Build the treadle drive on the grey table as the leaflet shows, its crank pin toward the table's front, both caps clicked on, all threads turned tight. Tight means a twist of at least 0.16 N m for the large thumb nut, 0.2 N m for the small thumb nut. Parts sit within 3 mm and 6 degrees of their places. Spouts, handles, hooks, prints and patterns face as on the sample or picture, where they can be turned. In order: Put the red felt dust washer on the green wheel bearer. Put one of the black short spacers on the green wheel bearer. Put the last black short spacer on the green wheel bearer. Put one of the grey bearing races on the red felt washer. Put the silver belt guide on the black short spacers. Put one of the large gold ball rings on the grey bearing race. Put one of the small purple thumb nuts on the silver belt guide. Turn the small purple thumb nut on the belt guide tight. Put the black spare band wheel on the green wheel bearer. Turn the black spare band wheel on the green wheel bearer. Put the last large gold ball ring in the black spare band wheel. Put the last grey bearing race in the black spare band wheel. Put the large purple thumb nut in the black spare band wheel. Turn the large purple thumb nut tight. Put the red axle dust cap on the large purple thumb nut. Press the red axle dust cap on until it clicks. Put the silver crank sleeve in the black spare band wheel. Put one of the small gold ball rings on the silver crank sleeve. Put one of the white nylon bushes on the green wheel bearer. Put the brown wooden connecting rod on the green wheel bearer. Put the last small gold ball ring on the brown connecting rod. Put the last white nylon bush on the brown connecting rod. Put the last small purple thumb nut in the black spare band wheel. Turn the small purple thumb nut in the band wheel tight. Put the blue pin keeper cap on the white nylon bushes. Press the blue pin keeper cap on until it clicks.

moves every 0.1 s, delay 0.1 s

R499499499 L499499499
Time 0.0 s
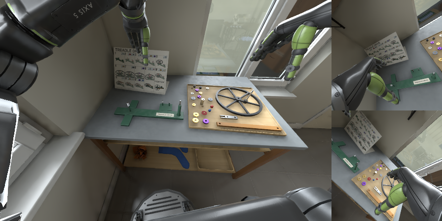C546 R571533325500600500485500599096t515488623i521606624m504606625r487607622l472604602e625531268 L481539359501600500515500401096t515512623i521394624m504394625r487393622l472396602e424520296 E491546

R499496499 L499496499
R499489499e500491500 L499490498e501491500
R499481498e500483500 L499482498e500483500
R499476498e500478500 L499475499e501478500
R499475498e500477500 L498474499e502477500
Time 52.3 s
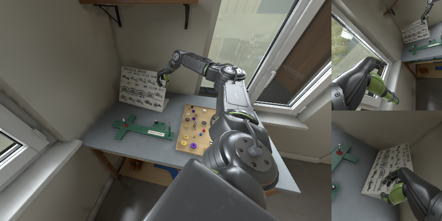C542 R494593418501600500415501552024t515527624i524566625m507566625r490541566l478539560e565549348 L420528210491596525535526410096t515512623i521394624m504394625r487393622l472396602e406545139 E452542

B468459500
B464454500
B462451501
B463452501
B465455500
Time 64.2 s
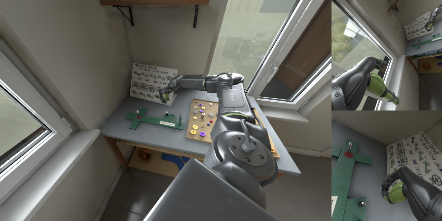C542 R495625416500600500429500570009t515532624i524554625m506559624r490543556l478542551e563555347 L420528210490596525535527410096t515512623i521394624m504394625r487393622l472396602e401545138 E452542

R514499487500507500500
R523499479500511500500
R529499473500514500500
R530499472500515501500t502511497
R528499475500515501500t502512496i498494498m500495498
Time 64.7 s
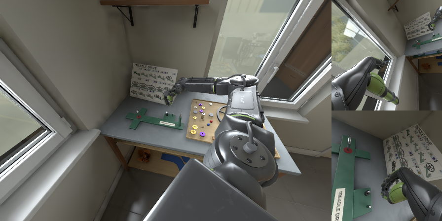C542 R506625406500600501443500582009t515532624i524554625m506559624r490543556l478542551e578555338 L420528210490596525535527410096t515512623i521394624m504394625r487393622l472396602e401545138 E452542

R522504481499511500500t502513496i498493498
R515509486499507500500t502514496m500494498
R509514491t501511497m500495498
R504515496t501509497i498494497m500496498
R501509499
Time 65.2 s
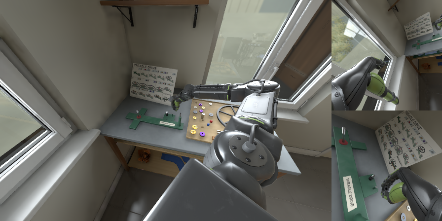C542 R515630398499600500456500590009t516533624i524554626m507559625r490543556l478542551e584556333 L420528210490596525535527410096t515512623i521394624m504394625r487393622l472396602e401545138 E452542

R500502500500500499500
Ri499495498
hold
R499499499
hold
hold
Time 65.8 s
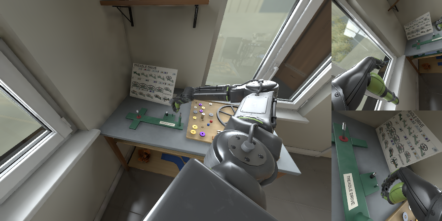C542 R515632398500600500456500590009t515532624i524554625m507559624r490543556l478542551e584556334 L420528210490596525535527410096t515512623i521394624m504394625r487393622l472396602e401545138 E452542

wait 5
R499499501
hold
hold
hold
R494502500500500501500
R489505501
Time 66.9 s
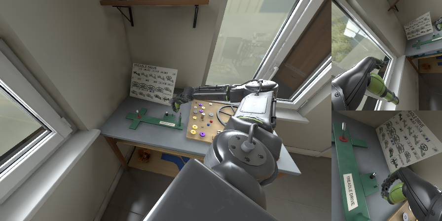C542 R515632398500600500456500590009t515532624i524554625m507559624r490543556l478542551e583556334 L420528210490596525535527410096t515512623i521394624m504394625r487393622l472396602e401545138 E452542

R487507501500500501500
R488507501501500501500
R493507501
R497507501
R499505502
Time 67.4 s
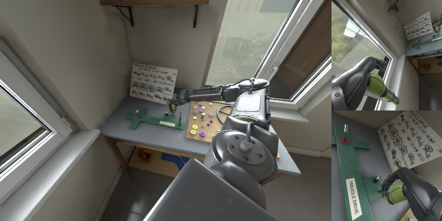C542 R510636399498600501456499590009t515532624i524554625m507559624r490543556l478542551e579556337 L420528210490596525535527410096t515512623i521394624m504394625r487393622l472396602e401545138 E452542

hold
R500500501
R501500501
R501500500
R501500498
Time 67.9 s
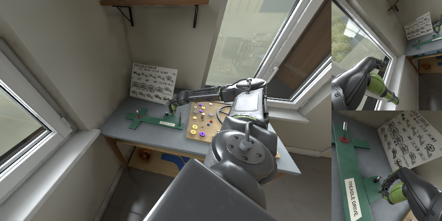C542 R510637400498600501456499590009t515532624i524554625m507559624r490543556l478542551e578556338 L420528210490596525535527410096t515512623i521394624m504394625r487393622l472396602e401545138 E452542

hold
R499499499
R498499499
R498500500
R498500501
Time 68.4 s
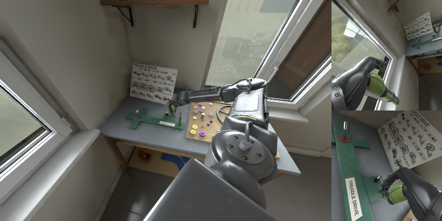C542 R510638399498600501456498590009t515532624i524554625m507559624r490543556l478542551e578556338 L420528210490596525535527410096t515512623i521394624m504394625r487393622l472396602e401545138 E452542

R499500501
R500500501
R501500501
Rt502512497m499495498
R501501500t502514496i498494498m499494498
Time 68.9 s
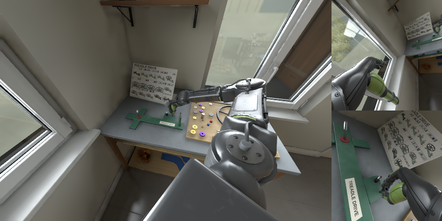C542 R510638400498600501456499590009t516532624i524554625m507558624r490543556l478542551e578556338 L420528210490596525535527410096t515512623i521394624m504394625r487393622l472396602e401545138 E452542

R500502500i498493498
R500502499t501514496
R499501499t500511497i499493498m500495498
Rt499509498i499494498m500496499
Rm500496498
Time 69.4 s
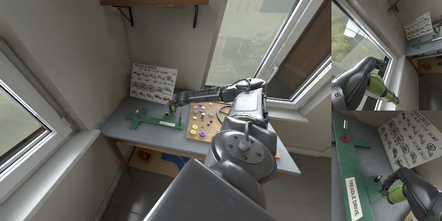C542 R510639399498600501456498590009t517533624i524554626m506558625r490543556l478542551e578557338 L420528210490596525535527410096t515512623i521394624m504394625r487393622l472396602e401545138 E452542

Ri498495498
R500500500
R500506500
R500512500
R500513500
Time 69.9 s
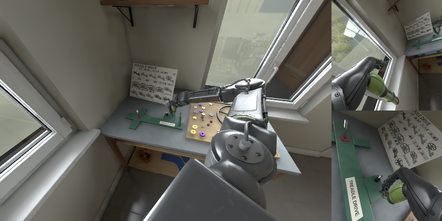C542 R510641399498600501456499590009t515532624i523554626m506558625r490543556l478542551e577557339 L420528210490596525535527410096t515512623i521394624m504394625r487393622l472396602e401545138 E452542

R500510500
R500505499
hold
hold
hold
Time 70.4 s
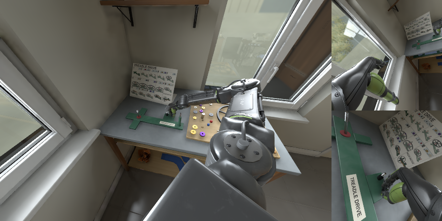C542 R510645399498600501456499590009t515532624i523554626m506558625r490543556l478542551e576558340 L420528210490596525535527410096t515512623i521394624m504394625r487393622l472396602e401545138 E452542

Rt500505499i500498499m500498499
Rt500499500i500499500m500499500
Rt500498500i500502500m500502500
Rt500496500i500504500m500504500
Rt500494500i500513500m500508500r500499502l500499501
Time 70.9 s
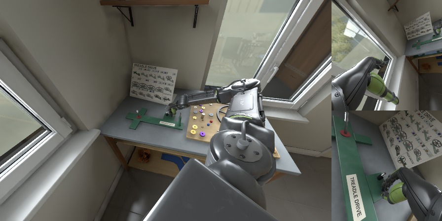C542 R510645399498600501456498590013t515530625i524555626m506559625r490543556l478542551e576558340 L420528210490596525535527410096t515512623i521394624m504394625r487393622l472396602e401545138 E452542

Rt500495500i500512500r500498506l501497503
Rt500499500i500508500m500504501r500499504l500499504
Rt500502500r500499503l501499503
Rr500499505l501500506
Ri500499500r500499505
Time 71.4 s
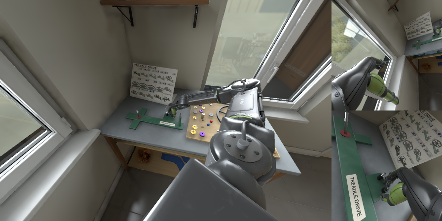C542 R510645399498600501456498590025t515526625i524567626m506567626r490541560l478540555e576558340 L420528210490596525535527410096t515512623i521394624m504394625r487393622l472396602e401545138 E452542

hold
Rr500500502
hold
R499494500t500493500i500508500m500507500
R499485500
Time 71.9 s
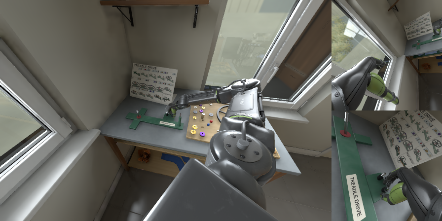C542 R510644399498600501456499590026t515526625i524567626m506568626r490540566l479540559e576557339 L420528210490596525535527410096t515512623i521394624m504394625r487393622l472396602e401545138 E452542

R500479500
R503477500
R507481502500502500500t500499500
R515491504499505500500
R526497508499508500500
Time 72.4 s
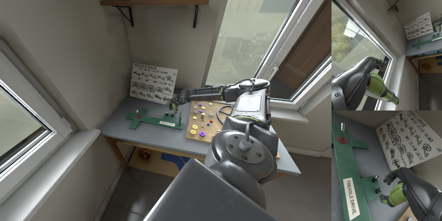C542 R513634400498600500459499591038t515520625i524574626m506573626r490540566l479540559e581556336 L420528210490596525535527410096t515512623i521394624m504394625r487393622l472396602e401545138 E452542

R538499512500511500500
R547499513500514499500
R551499514500515499500
R551499515500515499500e511501488
R550499515500515499500e509502490
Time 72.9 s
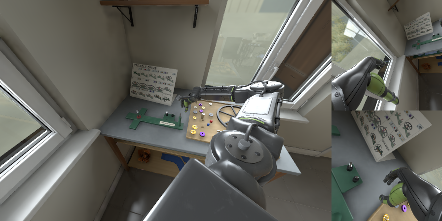C542 R535634407499600500481500598039t515520625i524574626m506573626r490540566l479540559e587555331 L420528210490596525535527410096t515512623i521394624m504394625r487393622l472396602e401545138 E452542

R544500512500513499500e506501493
R532502509500510499500e502500497
R519506505500507500500e499501501
R509511503500503500500e496502502
R503511501
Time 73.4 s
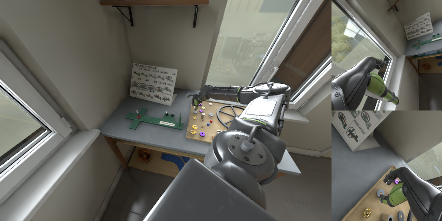C542 R554638413499600500500500600039t515520625i524574626m506573626r490540566l479540559e589556329 L420528210490596525535527410096t515512623i521394624m504394625r487393622l472396602e401545138 E452542

hold
hold
hold
R500499500
hold
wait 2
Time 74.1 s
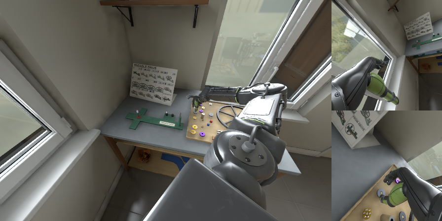C542 R554639413500600500500500600039t515520625i524574626m506573626r490540566l479540559e589556329 L420528210490596525535527410096t515512623i521394624m504394625r487393622l472396602e401545138 E452542

hold
R502505496
R504512493
R503516495500500499500
R500515498
R500513499
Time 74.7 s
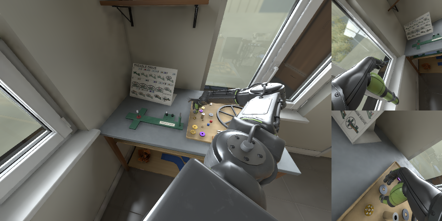C542 R556645411500600500500500600039t515520625i524574626m506573626r490540566l479540559e588556330 L420528210490596525535527410096t515512623i521394624m504394625r487393622l472396602e401545138 E452542

R500509500
R499504500
hold
hold
hold
R499499500
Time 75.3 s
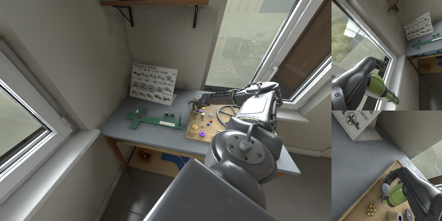C542 R556648411500600500500500600039t514520625i523574626m506573626r490540566l479540559e586557332 L420528210490596525535527410096t515512623i521394624m504394625r487393622l472396602e401545139 E452542

R499497500
hold
hold
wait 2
Rt500506500i500494500m500494500
hold
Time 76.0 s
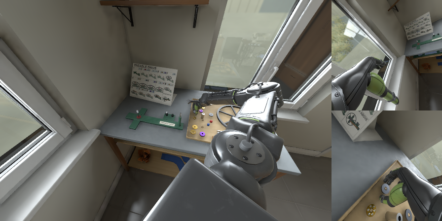C542 R556647411500600500500500600039t515520625i524574626m506573626r490540566l479540559e586556331 L420528210490596525535527410096t515512623i521394624m504394625r487393622l472396602e401545138 E452542

Rt500506500i500494500m500494500
Rt500505500i500494500m500494500
Rt500501500i500494500m500499500
Rt500502499i500498499m500498499
Rt501507498i500498499m500496498
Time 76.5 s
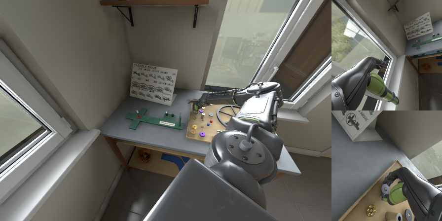C542 R556647411500600500500500600027t515525625i524566626m506568626r490540566l479540559e586556331 L420528210490596525535527410096t515512623i521394624m504394625r487393622l472396602e401545138 E452542

Rt501511497i499496498m500494497r500500497l500500497
Rt501509498m500495498
Rr500500497
Rr500500497l501500498
Rl501501498
hold
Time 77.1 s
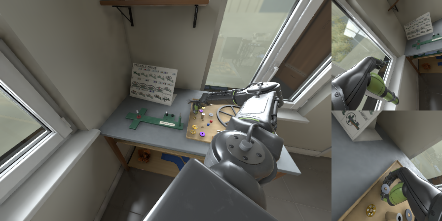C542 R556647411500600500500500600025t515527624i524566625m506567625r490540562l479540556e586556331 L420528210490596525535527410096t515512623i521394624m504394625r487393622l472396602e401545138 E452542

R499498500r500500497l500500498
R499495500
R499491499r500501497l500500498
R500485499
R499477500
R497467500r500501499l500501499
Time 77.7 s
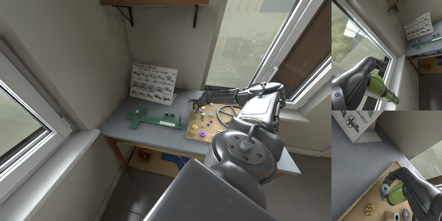C542 R556644411500600500500500600025t515527624i524566625m506567625r490540558l479540553e588556329 L420528210490596525535527410096t515512623i521394624m504394625r487393622l472396602e401545138 E452542

R492462499
R483469497500499500500
R472479497500497500500t501510498m500495499r499501499l500501499
R460489496500494500500i499495499
R450494495500491500500m500494498r499501499
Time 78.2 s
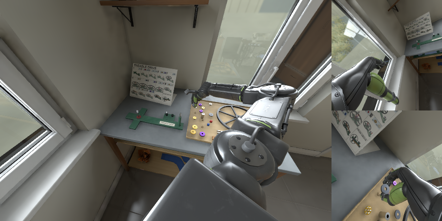C542 R547627410500600500497500600025t515527624i524566625m506567626r490542557l478542552e590555328 L420528210490596525535527410096t515512623i521394624m504394625r487393622l472396602e401545138 E452542

R446496495500490500500r500501499
R445497495500491500500
R444497494500492500500
R444496494500492501500
R446496494500492501500
